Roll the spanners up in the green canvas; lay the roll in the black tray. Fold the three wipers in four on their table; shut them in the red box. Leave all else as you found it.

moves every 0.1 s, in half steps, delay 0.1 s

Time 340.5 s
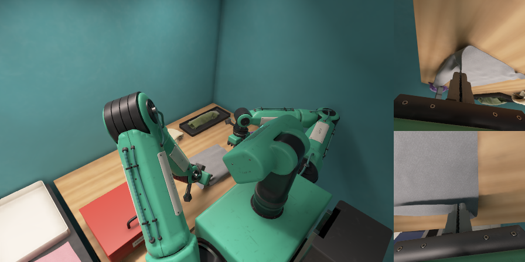C537 R559694457497599488573511568003e653641463 L521693421541574554415509552002e470571356

R496482503501500498500 L494482504498502499500
R491462509 L488464510497502501500
R484452514501500498500 L480452517496502503500
R481452520501500498500 L476452522495502502500
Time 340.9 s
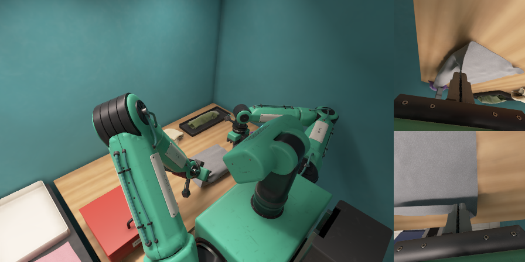C537 R557689458497599488573510568003e651640464 L519689423541575552416509553002e466570353

R476466526504500497500e469476518 L471466528494502499500
R471480532505502498500e466480519 L466480532494502495500
R467490535505502498500e463486520 L462490537495500493500
R464496536504502500500e462486519 L459494538495500493500
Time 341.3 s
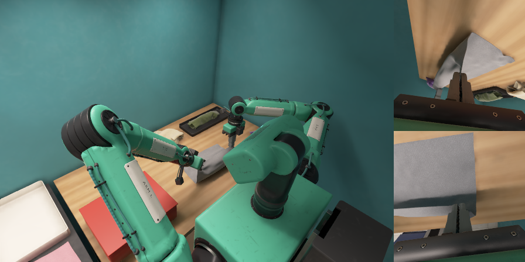C537 R551683466499600491574507567003e644636469 L512682431544577547417514553002e447578348

R465504539506502501500e467490517 L462506537494500495500
R468516538506502501500 L463518535494500495500
R469530536504502500500 L464532536495500493500
R466540537505502498500 L463540535493500492500
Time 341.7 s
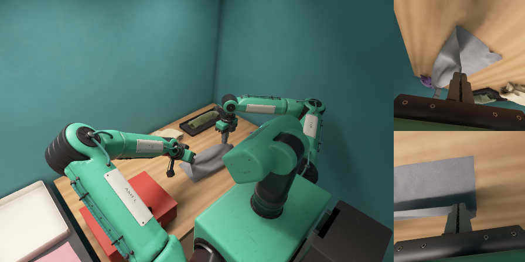C537 R544687475499600494574505567003e637634472 L504686440547577544418521553002e435593350

R464546536505502498500 L462546537492500494500
R466546537506502501500 L462546537494498495500
R473544533506502501500 L466544532495498496500
R475540528504502500500 L472540526495500496500
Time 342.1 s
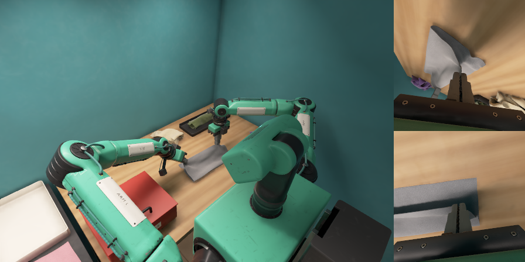C537 R537697483500600497575502566003e629636476 L496697448551577540419528551002e428609355

R480530522504502500500 L477532520495500496500
R485524517 L481526515
R488518512 L486518511498500499500
R490516511 L489516508498500499500
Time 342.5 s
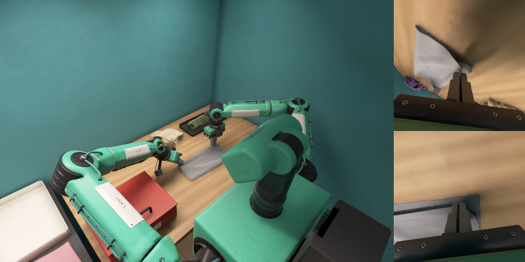C537 R533704488500600499576501565003e625638478 L492703453553576538419531551002e426618357

R492510507503500499500e487498505 L490510506499500497500
R496506505e485494504 L492508503499500497500
hold
hold
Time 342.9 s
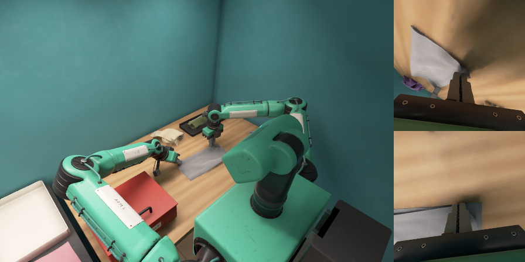C537 R532706489500600500576500565003e623637478 L491705454554575537420533550002e425622357

L501500498499500502500
hold
R499498497500500500510 L499500497
R501500498500500500505 L496500500
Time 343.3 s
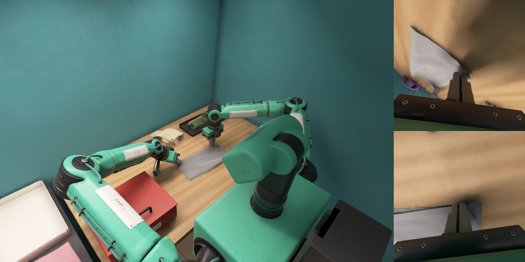C537 R532706489500600500576500565013e623637478 L491705454554576537420533550002e426622357

R501500498500500500515 L492500503500500500512
R503500499 L490500502
L492498503
R501498498
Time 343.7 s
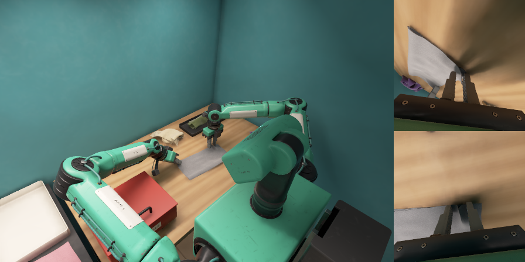C537 R532706490500600500576500565028e623637478 L489705455554576536420533550014e425623357

R501494498502502501504 L499494497
R500474496502506501500 L486480493500500504500
R495450491500512500503 L470464489501500507504
R491442487500522500500 L448448483500502509500
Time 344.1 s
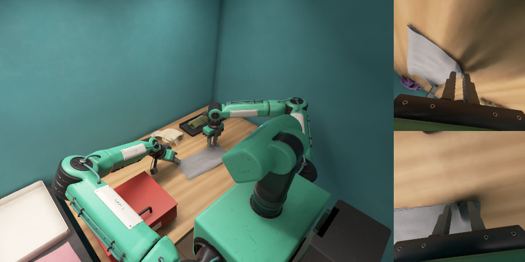C537 R532701489500600500579500561035e624636478 L486701455552577537419531550018e425620355

R486448480500532500500 L429438481499504515503
R482460469500536500500 L418438480497508519500e497454470
R481468462500536500500 L412442479496512522504
R478474454500536500500 L409446477495512524500
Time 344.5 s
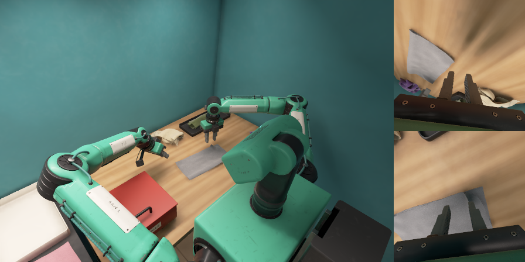C537 R528692484500600500592500540035e621633478 L469689451543584533419521554025e423610348

R475476447500536500503e471480506 L405448476497512525504
R473480442500536500500 L404454473497512525500
R474482440500538500500 L404462468495512524500
R472488439500538500500 L406470465493512523500
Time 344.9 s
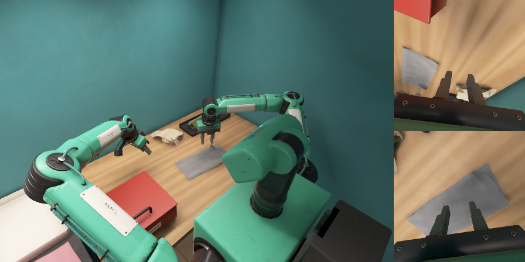C537 R523688472500600500599500513038e615629479 L448679446530591527421508561029e422604341

R470492443500536500500 L408474461491512522505
R470494447500536500500 L406480456488512521500e500490487
R469496449499536502500e456484503 L406482451487512518500e501490489
R470498452499536502500 L416486454488512516500
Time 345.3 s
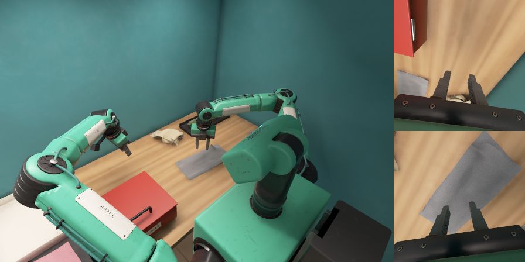C537 R516687461500600500599500486038e606627480 L428675438518597517427502568034e421601336

R470498452500538500500 L425490457488510514500
R469502454500538500500 L445494466492508512500
R467504455499536502500 L460496476496504509503
R467506455499536502500 L480498486497502505500
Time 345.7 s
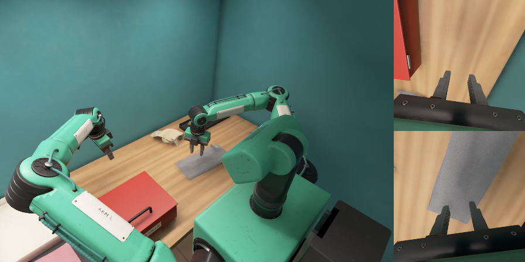C537 R510688453500600500592500462038e599625481 L415674431511599511431500572034e420600334

R468506456500536500500
R470508461500534500500e449488495
R472510466499528502500e453494495
R479508474499522502500
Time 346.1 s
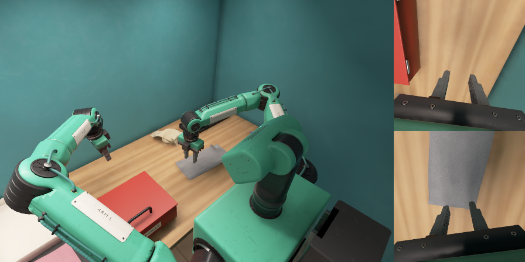C537 R502690444500600500578500437038e586622480 L414674430510599510431499573037e420600333

R487504480500514500500
R494502490500508500500
hold
hold
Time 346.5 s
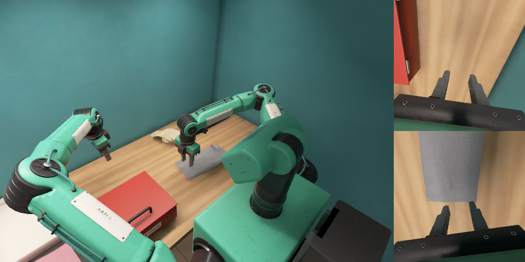C537 R500691441500600500573499432038e583623480 L414674430510599510431499573037e420600333

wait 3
R504498497
L503498499
R503498499
hold
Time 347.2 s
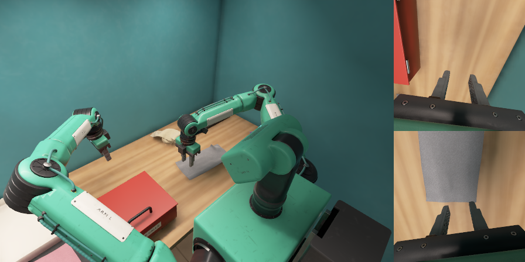C537 R500691441500600500573500432038e583623480 L414673431510599510431499573037e420600333

hold
R492510503500502500500
R481522506500504500500
R475540510500508500500
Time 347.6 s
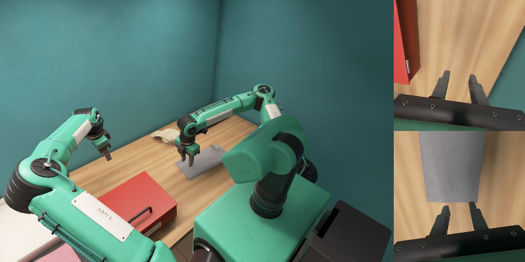C537 R499693442501600500572499431038e581624480 L414673431510599510431499573037e420600333

R478550509502510501500
R488552505
R497546501500504500500e490518502
R501534498
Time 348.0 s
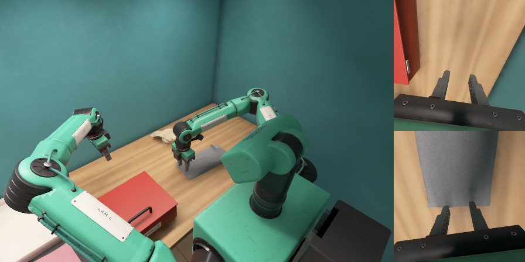C537 R495704444501600500569499427038e578629480 L414674431510599510431499573037e420600333

R501524498
hold
R501502498
hold
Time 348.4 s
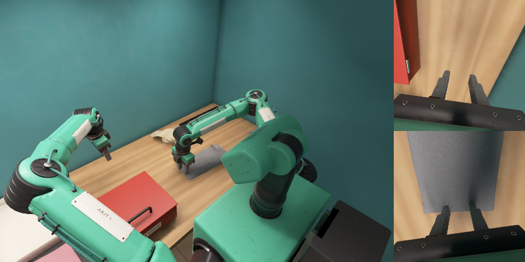C537 R495708444501600500568499427038e577630481 L414673431510599510431499573037e420600333

hold
R501500498500500500494
hold
R501498498500500500497
hold
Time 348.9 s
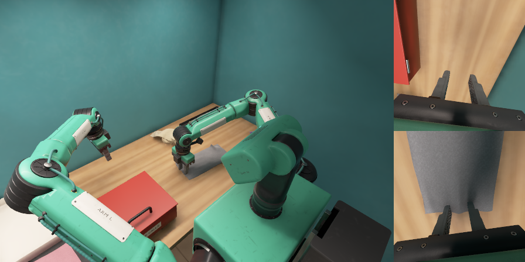C537 R495707444501600500568499427029e577630481 L414674431510599510431499573037e420600333

hold
R503500499502500501494
hold
R501500498500500500497
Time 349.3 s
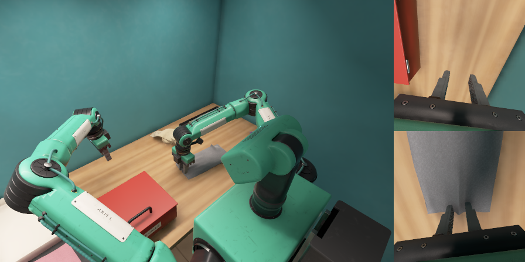C537 R495708444500600500568500427023e577630481 L414674431510599510431499573037e420600333

hold
hold
hold
R500500500500500500494
hold
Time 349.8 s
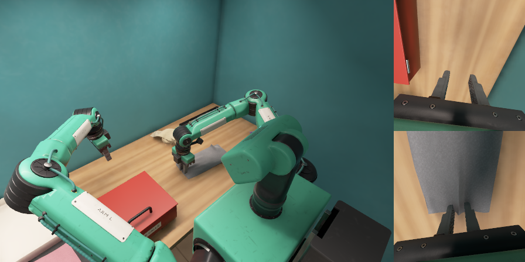C537 R495708444501600500568500427014e577630481 L414674431510599510431499573037e420600333

R501498498499500502497
hold
R503500499500500500497
hold
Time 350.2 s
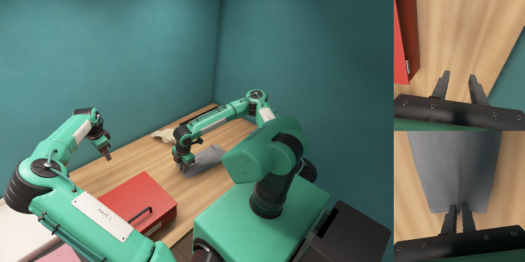C537 R495707444500600500569500427006e577630481 L414674431510599510431499573037e420600333

R501500498500500500497
hold
R501500498500500500503
hold
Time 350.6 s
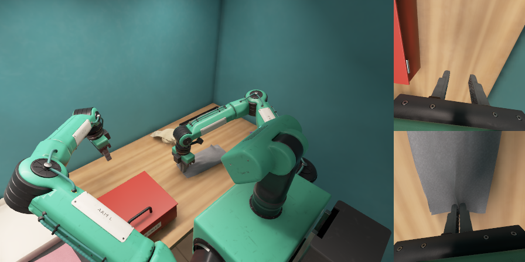C537 R495708444500600500569500427004e577630481 L414674431510599510431499573037e420600333

R501500498500500500497
hold
hold
hold
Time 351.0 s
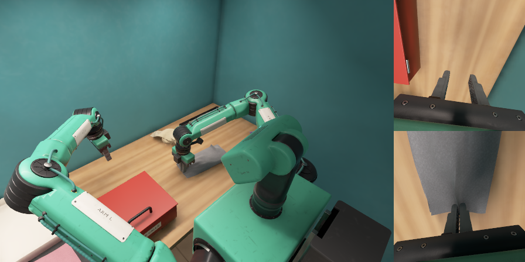C537 R495708444500600500569499427003e577630481 L414674431510599510431499573037e420600333

hold
R501500498502500501504
hold
R501500498500500500500
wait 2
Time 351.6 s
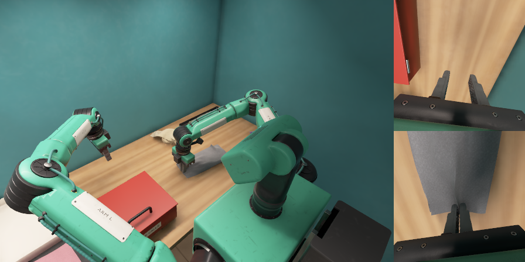C537 R495708444500600500569500427004e577630481 L414674431510599510431499573037e420600333

hold
R507484504496500503500
R513466509492500507500
R523448516489500513500
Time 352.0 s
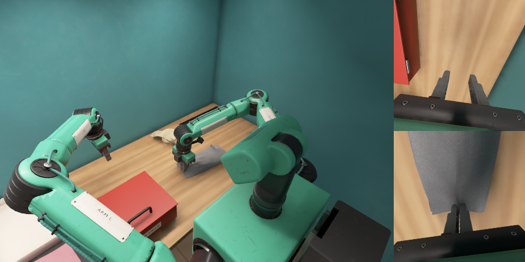C537 R496704445498600497568499427004e581630481 L414674431510599510431499573037e420600333

R532438520486500515500
R539432526483500516500
R543434530483500516500e597500498
R547442532483502516500e597506494
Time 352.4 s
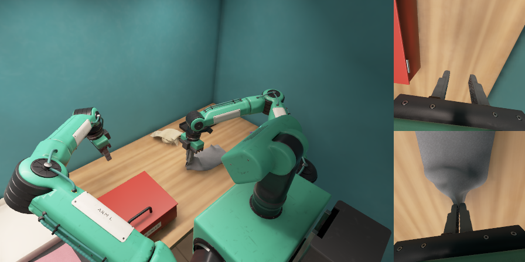C537 R504691450486598486568500427004e601629481 L414673431510599510431499573037e420600333

R549448533483502516500e597510489
R553456537482500518500
R556464541482500518500
R559474543482500518500
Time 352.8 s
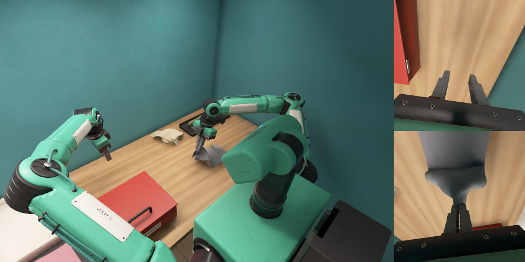C537 R515681458473593474568500427004e623633478 L414674431510599510431499573037e420600333

R559482543482500518500
R558498540483502516500
R558516540484502514500
R555530538484500514500
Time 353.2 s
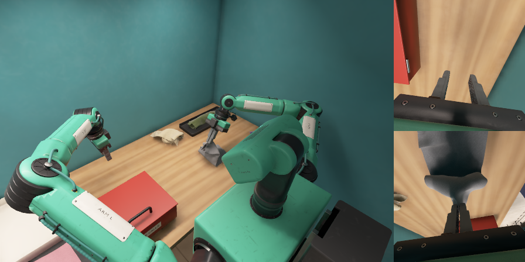C537 R528681468461584463567499426004e641640471 L414673431510599510431499573037e420600334

R553540537484500514500
R549546535487500514500
R549548533488500512500
R546552529488502512500
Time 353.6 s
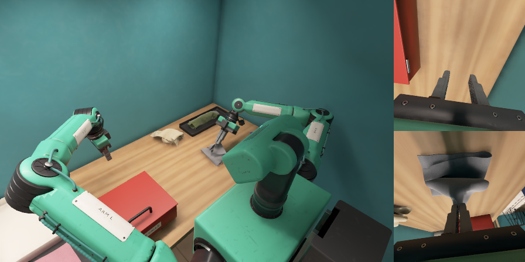C537 R539691476452575454567498426004e651644465 L414673431510599510431499573037e420600334

R543552530488502512500
R541546529488500510500
R537538525491500509500
R529528519495500506500
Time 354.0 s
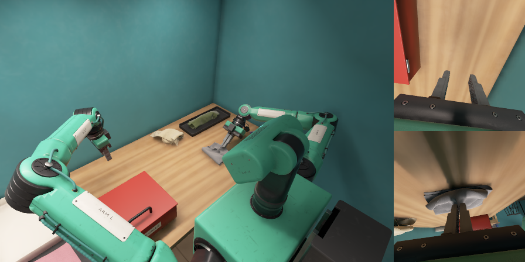C537 R548701482446567449567497426004e655646462 L414673431510599510431499573037e420600334

R519520511496500505500
R510510503
hold
R501500498
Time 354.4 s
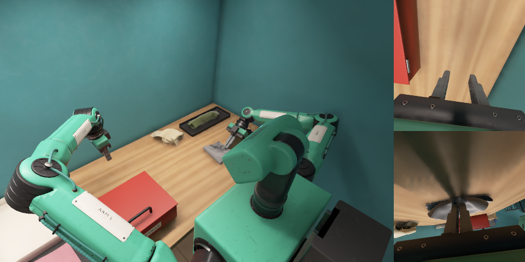C537 R551704484444564447567498426004e655647461 L414673431510599510431499573037e420600334

hold
R499498497500500500500
R495488493496500505500
R488474488490500511500
R478456482483500516500
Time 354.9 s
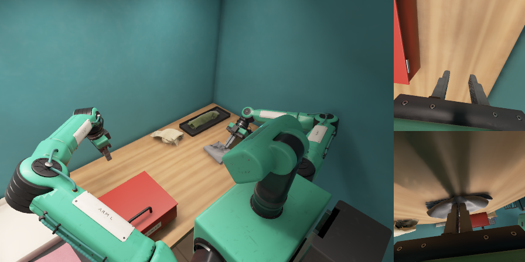C537 R550701483442560445567498426004e656647461 L414674431510599510431499573037e420600334

R469444476478500523500
R467440473476500526500
R467446473477500524500e488498510
R475460479482500518500e488498510
